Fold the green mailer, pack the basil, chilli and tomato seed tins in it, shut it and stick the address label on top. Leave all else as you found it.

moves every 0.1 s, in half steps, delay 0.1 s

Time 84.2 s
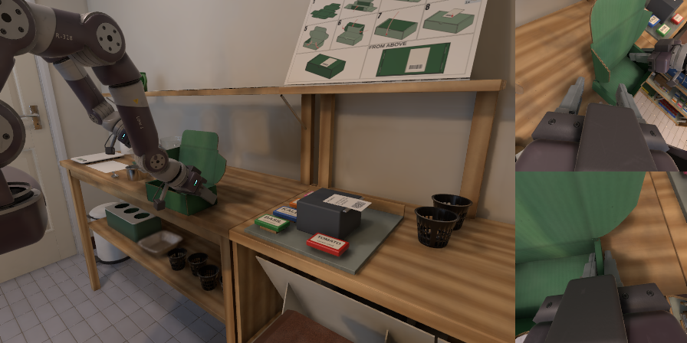C516 R466576455550568554578493438015e426473399 L420550485577564499501497400060e356455454

L524516456497444515500
L530516462498450513500
L533514469496460509500
L534512475494468505500
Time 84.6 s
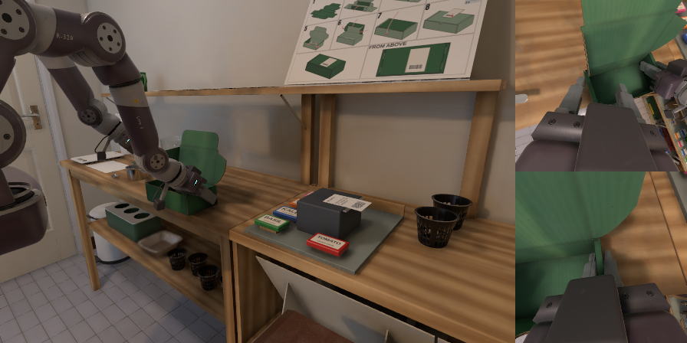C516 R466576455550568554578493438015e426473399 L422553476564572527540499408060e359452435

L535512477495470503500
L534512475496470505500
L537516476497466506500
L541518474497460506500
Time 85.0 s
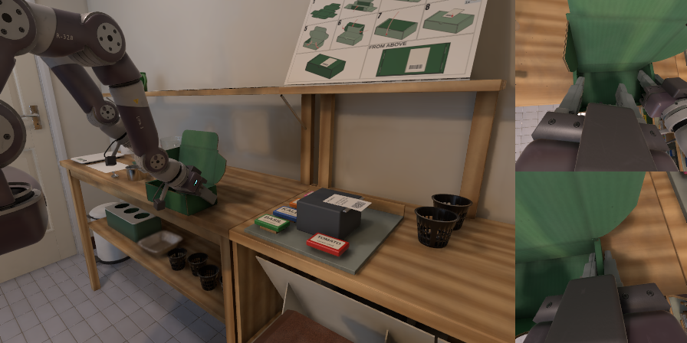C516 R466576455550568554578493438015e426473399 L430556470553575539561498421060e367454429

L527516479497470506500
L510508488497486504500
hold
hold
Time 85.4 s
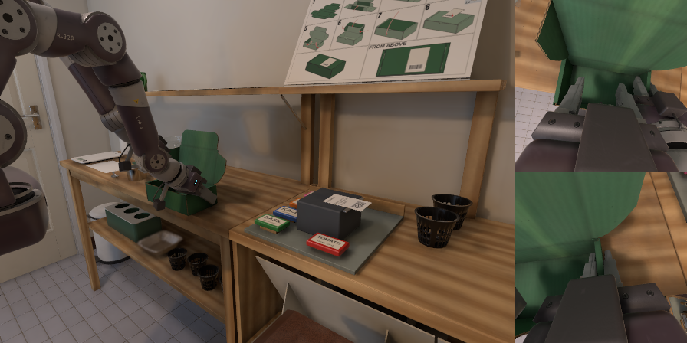C516 R466576455550568554578493438015e426473400 L436559465539579548578500437060e379455426

R501500502500500500500
hold
hold
hold
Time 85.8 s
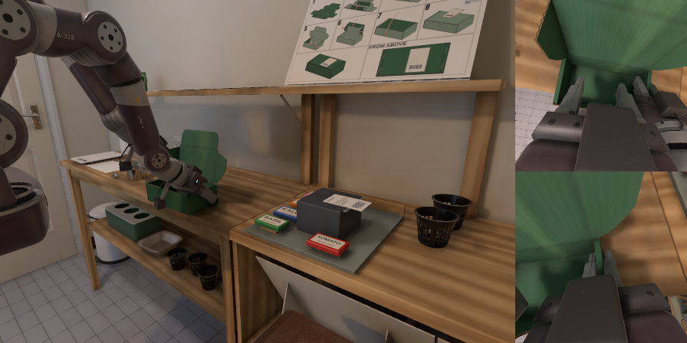C516 R466576456548568555578494438015e426473399 L436559465539579548578500437060e379455426

hold
R497498499500500500500
hold
hold
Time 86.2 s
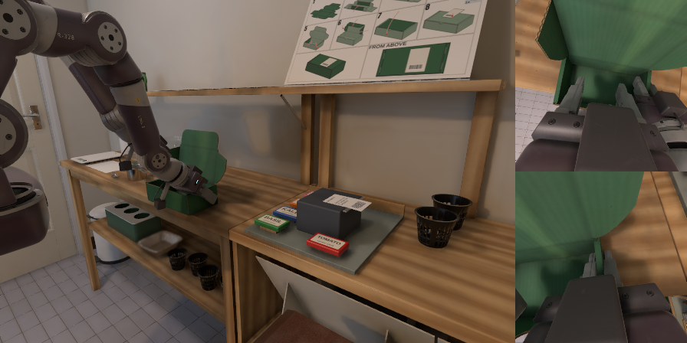C516 R466576455549568555578495438014e426473399 L436559465539579548578500437060e378454426

hold
R499500498499500498536 L506522511500500500520
R498496496 L514546522
R494476489501500497500 L519562528
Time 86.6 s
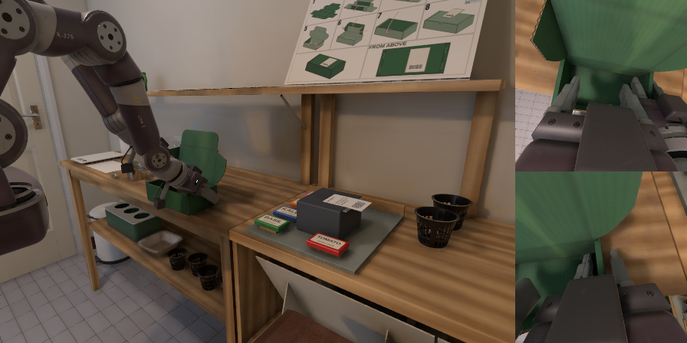C516 R466575455548568555578495438035e426473399 L437561466539579548578500437075e380456426

R490452481504496503500 L518566527
R497428472503482510500 L512556519
R513414468503468510500 L506544508501500497500
R530432475501462511500 L503528501
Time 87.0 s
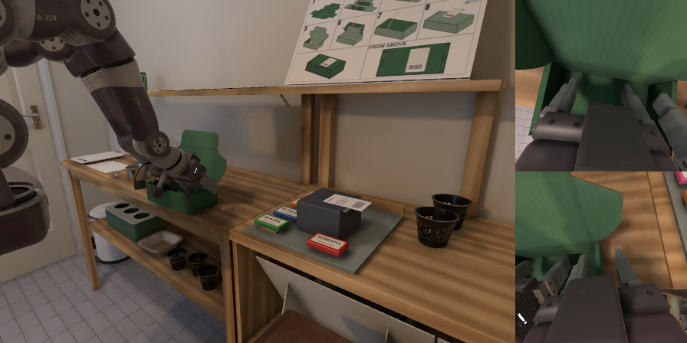C516 R466564451540569560584499445050e425464391 L441575472538579548578500438080e387468431

R544462488499462512500 L500516500
R550480496499462512500 L499510503
R551482498501460511500 L501510502
R558482503503452514500 L499510498
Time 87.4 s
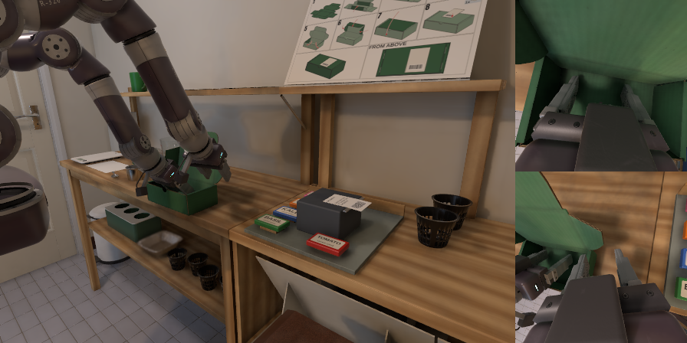C516 R475555449516571569596507471050e436457383 L441579472539579548578499438080e388472432

R565486507502446517500 L495514496
R564498514501450515500 L496516497
R552508529503458510500
R530510532503470505500
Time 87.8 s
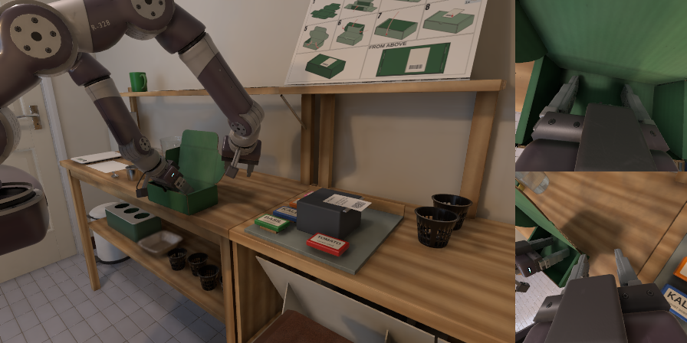C516 R487553451485570570598517505050e455464384 L442579472539578549578500437080e388473432

R511506517
L496516497
hold
hold
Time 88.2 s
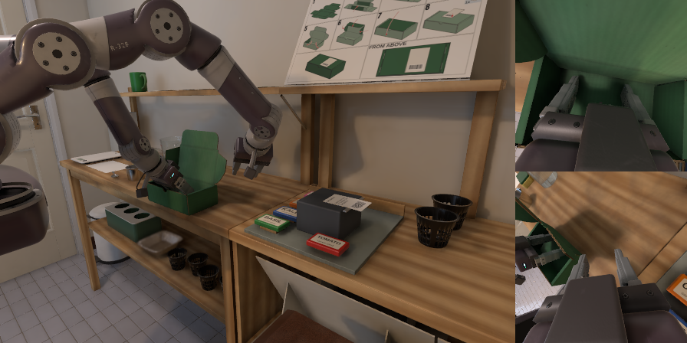C516 R491555454474569568597519518050e461472387 L442579472539578549578500437080e388473432

R499498503
R497498506
R488500524502500499500
R478502536504500498500
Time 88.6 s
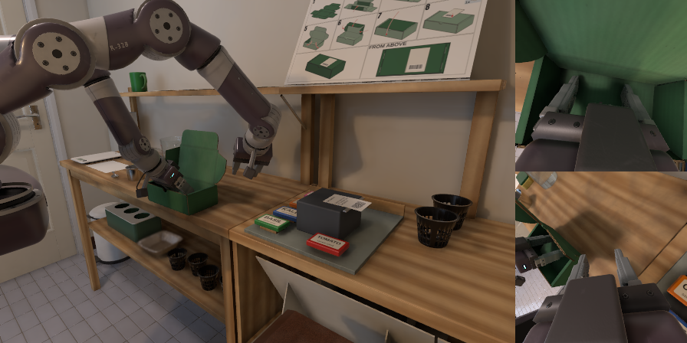C516 R491555456474569568597519518050e461472387 L442579472539578549578500437080e388473432

R467496515
R460490487
R454486472
R450486474500494500500
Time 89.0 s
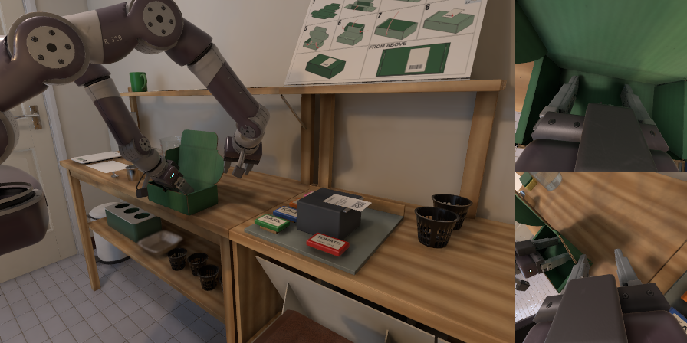C516 R484554457475568569597518518050e458469388 L442579472539578549578500437080e389473432

R449488493505472504500
R451490514507450510500
R456494532509438513500
R459496542509438513500
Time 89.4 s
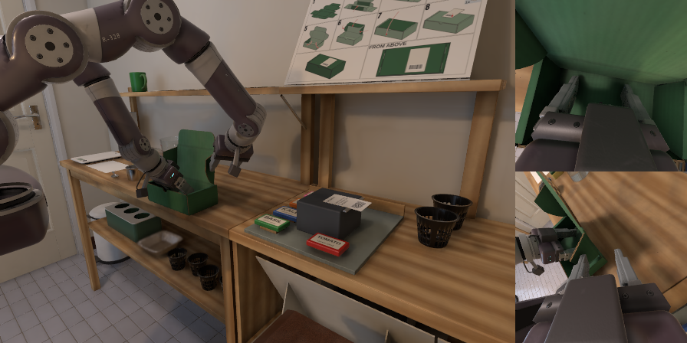C516 R474552457456564563588520542050e456468389 L442579472539578549578500437080e388473432

R459498542511446508500
R455498539515458499500
R454494533523472488500
R457494525527482483500
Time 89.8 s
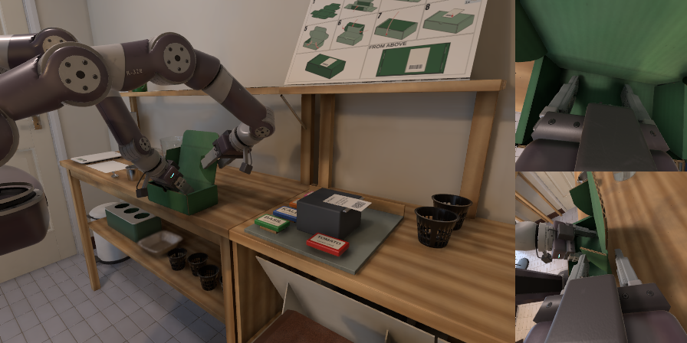C516 R466551464434558548568519571050e459483398 L442579472539578549578500437080e388473432

R471496513519492488500
hold
hold
hold
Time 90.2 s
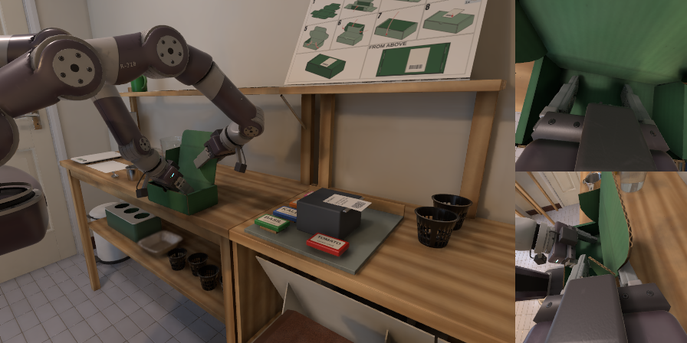C516 R460551467435557550563503578050e456480400 L442579472539578549578500437080e389473432

R498500501500500500490
R498500501500500500460
R500500500500500500490
R500500500500500500494
R500498500500500500473
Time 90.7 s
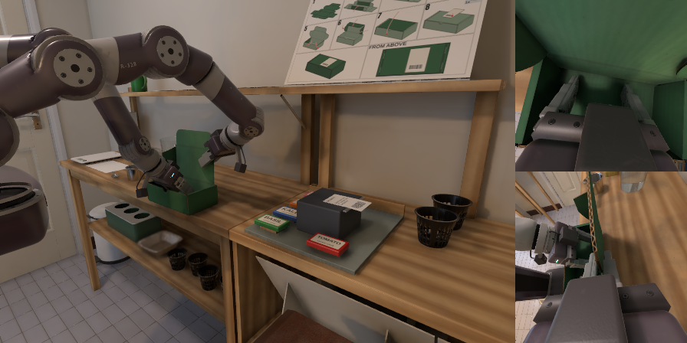C516 R460551467435557550562504578027e456480400 L442579472539578549578500437080e388473432

hold
hold
hold
hold
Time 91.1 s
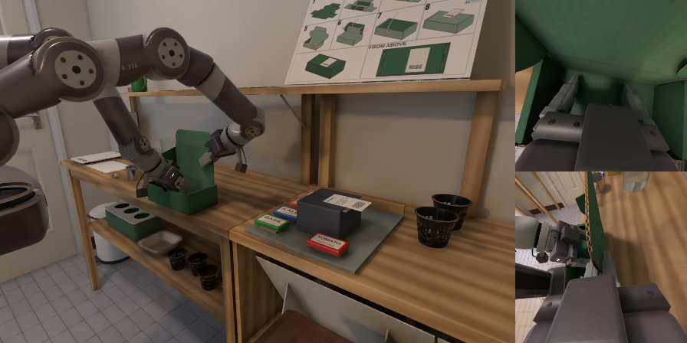C516 R460551467433557548561505579010e456481400 L442579472539578549578500437080e388473432

hold
R503498505501506497540
R503498505501506497540
R499500503502506499540
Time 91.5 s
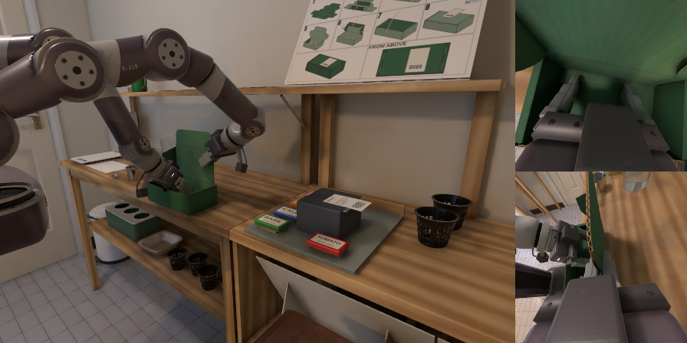C516 R460551467433557548561504579025e456481400 L442579472539578549578500437080e388473432

R498500501502504499540
R500500500502502499530
R500498500500500500500
R511498487
